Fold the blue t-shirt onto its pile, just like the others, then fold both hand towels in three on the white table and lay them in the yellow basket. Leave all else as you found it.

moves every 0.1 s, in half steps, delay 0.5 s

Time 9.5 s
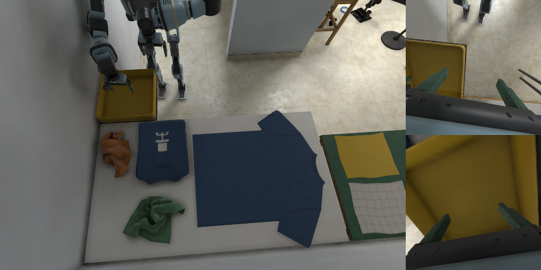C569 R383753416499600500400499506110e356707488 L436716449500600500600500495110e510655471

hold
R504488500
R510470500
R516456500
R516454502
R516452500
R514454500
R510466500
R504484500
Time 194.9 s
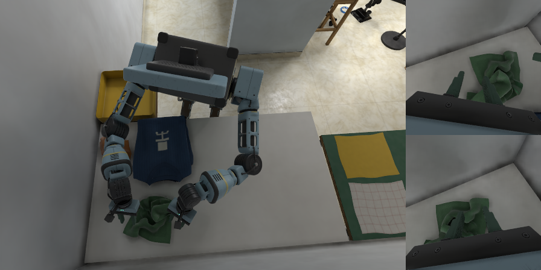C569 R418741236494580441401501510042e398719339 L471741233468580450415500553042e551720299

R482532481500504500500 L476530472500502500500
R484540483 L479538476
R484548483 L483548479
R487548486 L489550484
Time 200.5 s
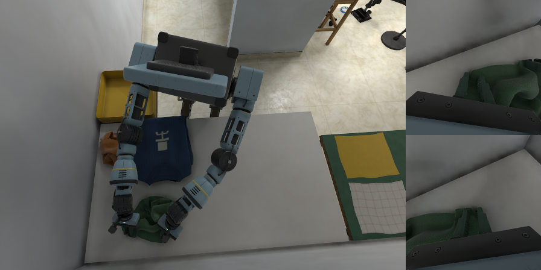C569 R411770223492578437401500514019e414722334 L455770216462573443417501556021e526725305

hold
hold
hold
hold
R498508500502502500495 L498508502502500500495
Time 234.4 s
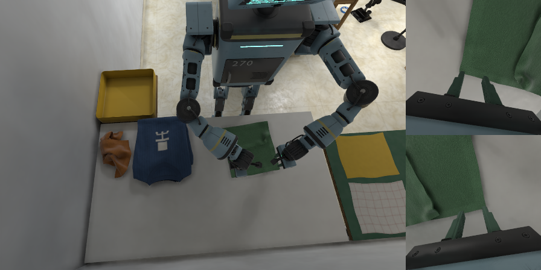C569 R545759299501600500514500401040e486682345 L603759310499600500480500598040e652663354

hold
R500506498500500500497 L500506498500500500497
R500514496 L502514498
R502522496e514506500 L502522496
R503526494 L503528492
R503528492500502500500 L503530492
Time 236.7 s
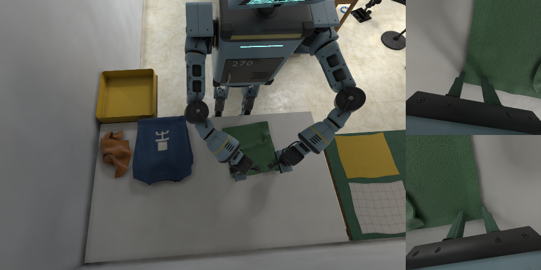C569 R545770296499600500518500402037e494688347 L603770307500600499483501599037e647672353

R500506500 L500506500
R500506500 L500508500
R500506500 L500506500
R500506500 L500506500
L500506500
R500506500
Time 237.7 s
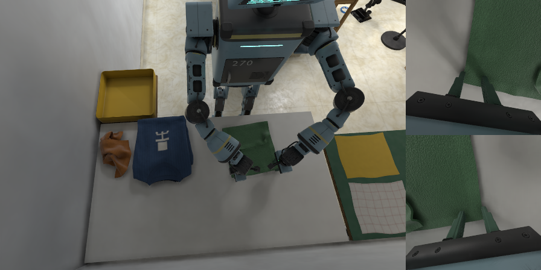C569 R545771296499600500518500402037e495689347 L604771307500600499483501599037e647673353

R499504508500500500490 L499504508
R497504506500500500497 L499506506500500500497
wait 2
L502506502
hold
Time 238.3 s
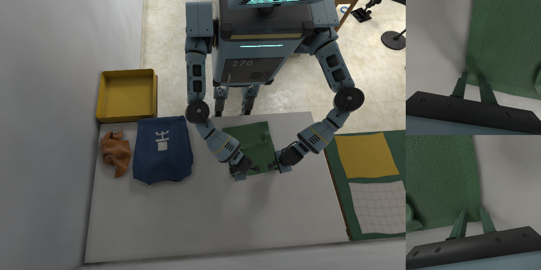C569 R545771297499600500518500402027e495689347 L603771307500600499483501599027e647673353

hold
R498506504502500500490 L502506504502500498490
R497506508502500500490 L501504508502500498490
R497506508500502500496 L501506510500500500490
L501506506500500500497
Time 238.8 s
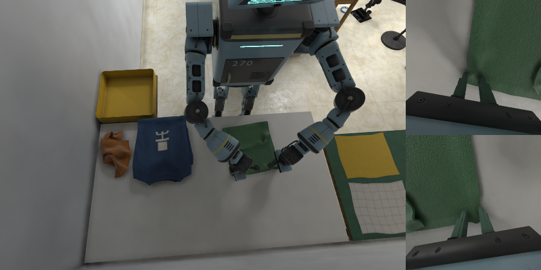C569 R545771297499600500518500402025e494689347 L603771308500600499483501598025e647673353

R498506502500500500497
R498506502
hold
hold
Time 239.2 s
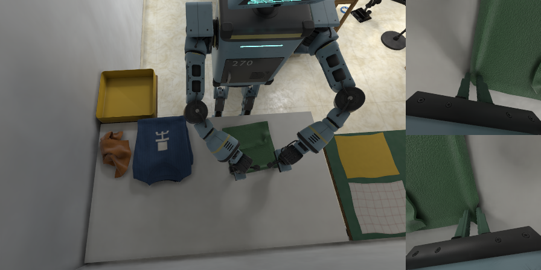C569 R545771298500600500517500402014e493689347 L603771309500600499483501598014e648672353

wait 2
R498504504502500500495 L502506504500500500494
R497506508502500500495 L501506508500500500494
R497506508 L499506510502500498494
R497506506500500502500
hold
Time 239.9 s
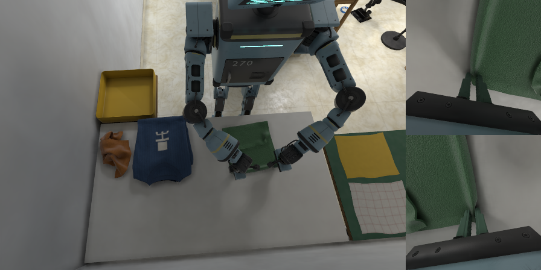C569 R545771298500600500517500402011e492689347 L603771309500600499483501598012e648672353

L502508504
R498508502500500500490
hold
hold
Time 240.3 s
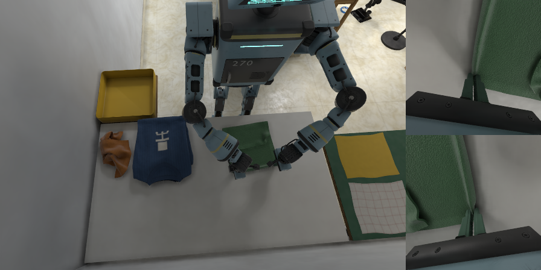C569 R545771299500600500517500402005e492689347 L603771310501600499483501598005e648672353

hold
hold
R497498508500500500500 L499498510500500500500
R496488514498500500500 L498488518498500500500
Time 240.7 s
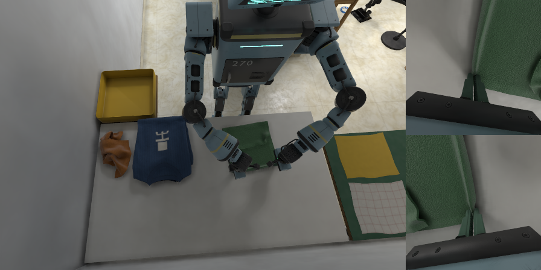C569 R545771300500600500517500402004e492689347 L603771310500600499483501598005e648672353

R494474521494500499500 L497474524496500500500
R493462527492500499500 L497462528494500499500
R494462536492500497500 L496464534492500499500e529472509
R494466536490500497500 L494468536490500499500e533484514
R494468536488500499500 L494468538488500499500e529482511
R494466538486500498500 L494466538486500498500
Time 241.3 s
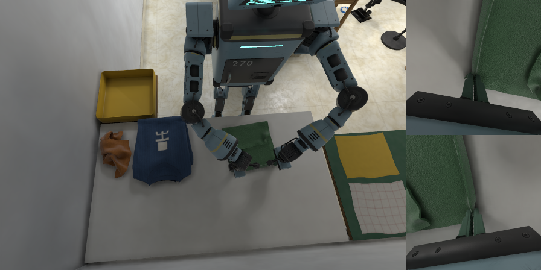C569 R545770301500600498517498402004e486687347 L603770312501600498483502598004e651669354

R491472541486500496500 L495472542484500496500
R491472541484500496500 L493472542484500496500
R493478542484500498500 L493478542484500496500
R493486542484500498500e475490507 L495486544484500496500
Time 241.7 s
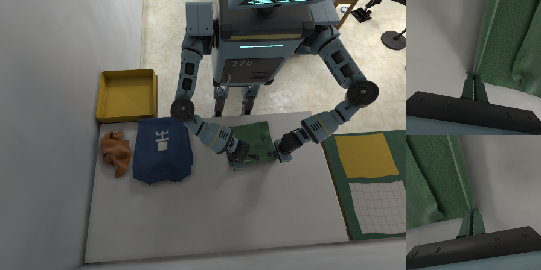C569 R543762309502600491517490402004e476682347 L601762319501600491483509598004e657663356

R493496542482500498500 L493496544484500496500
R491504543482500496500 L493504544482500496500
R491512545482500496500 L493512545482500496500
R491514545480500498500 L493514545482500496500
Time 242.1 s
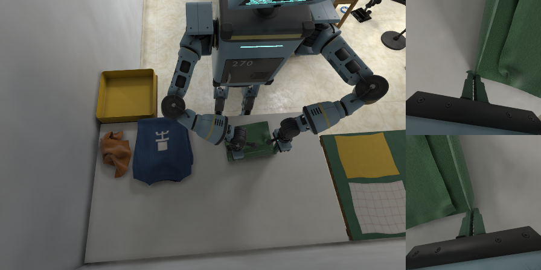C569 R542756316503598481517480403004e470680348 L600756327503598480483520597004e659659357

R493518543480500498500 L493518543480500496500
R493520544480500496500 L493520544480500496500e475538491
R493522542480500496500 L493522542482500498500e471540491
R494522540482500498500 L494522540484500498500
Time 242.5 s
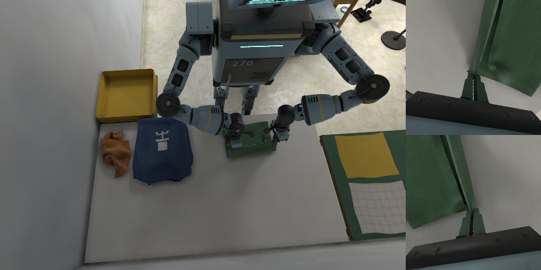C569 R540754327506594467516466407004e463681351 L599754337506594466484534593004e660662357

R494522532486500498500 L494522532486500496500
R498514520488500499500 L496514522488500497500
R497510512 L499508512
hold
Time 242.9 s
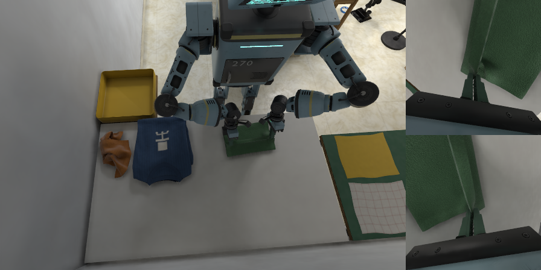C569 R539757335508589455515455412004e461686354 L597757345508589455485546588004e656668356

hold
L500502500
R500500500
hold
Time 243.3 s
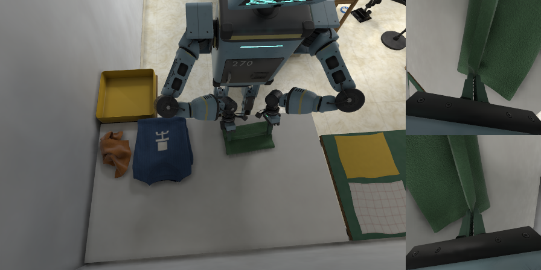C569 R538762341509583446514445418004e461692356 L596761352510583445486555582004e651676355

hold
R500502504498500498500 L500502504
R499506508496500498500 L499506508498500500500
R498510514494500499500 L498510514494500499500
R498512518494500499500e506510505 L496512516494500499500
R498512520494500497500 L496512518494500499500
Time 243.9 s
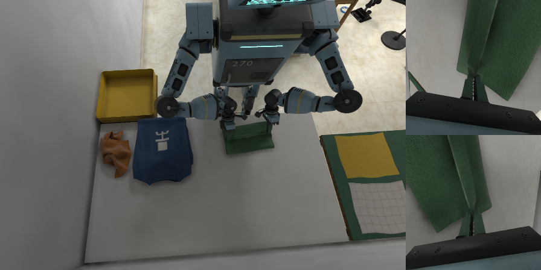C569 R538762342509583445514445418004e461693357 L596762353510583445486556582004e650677355

R498512520494500497500 L496512518494500499500
R498510516494500499500 L498512516494500499500
R499506510494500499500 L499508510
hold
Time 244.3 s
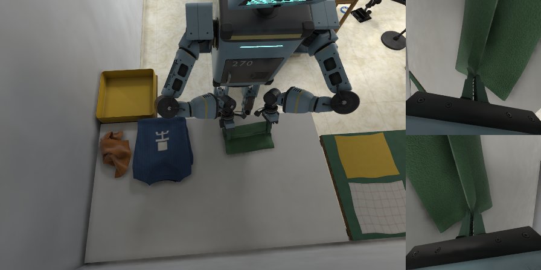C569 R537763344510582443514442420004e461694357 L596763355510582443486558580004e649679355

hold
L500500502
hold
R500500500500500500516 L500500500500500500516
